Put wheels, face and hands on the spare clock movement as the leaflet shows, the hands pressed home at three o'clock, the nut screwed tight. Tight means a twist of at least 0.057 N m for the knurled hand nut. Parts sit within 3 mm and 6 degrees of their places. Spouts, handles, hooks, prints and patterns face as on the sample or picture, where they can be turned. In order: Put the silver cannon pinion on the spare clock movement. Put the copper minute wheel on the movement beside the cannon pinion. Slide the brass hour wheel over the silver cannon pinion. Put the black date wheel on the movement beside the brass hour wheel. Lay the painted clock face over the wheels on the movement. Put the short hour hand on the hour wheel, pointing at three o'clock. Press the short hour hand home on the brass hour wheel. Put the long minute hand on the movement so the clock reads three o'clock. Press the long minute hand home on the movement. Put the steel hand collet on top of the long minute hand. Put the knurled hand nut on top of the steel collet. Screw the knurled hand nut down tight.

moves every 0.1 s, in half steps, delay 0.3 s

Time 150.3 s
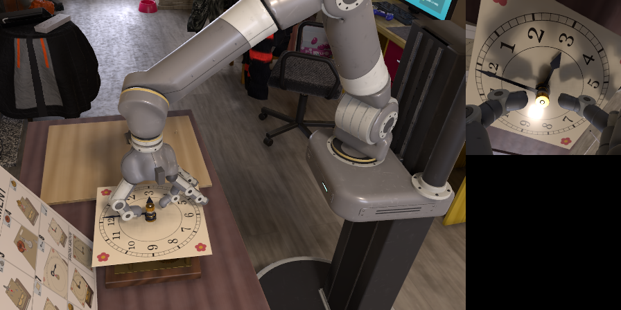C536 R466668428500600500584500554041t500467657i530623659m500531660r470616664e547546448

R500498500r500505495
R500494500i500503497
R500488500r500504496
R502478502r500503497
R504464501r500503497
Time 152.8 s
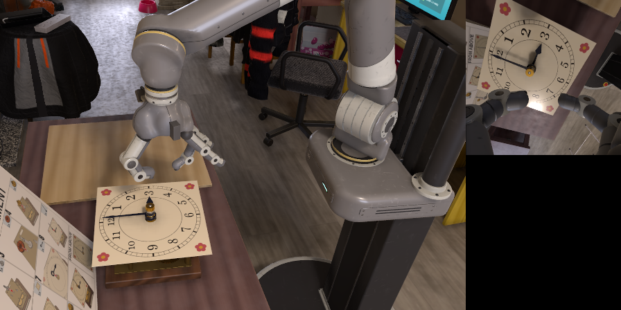C536 R473643431500600500584500554040t500467658i530625657m500531660r470619662e561537458

done
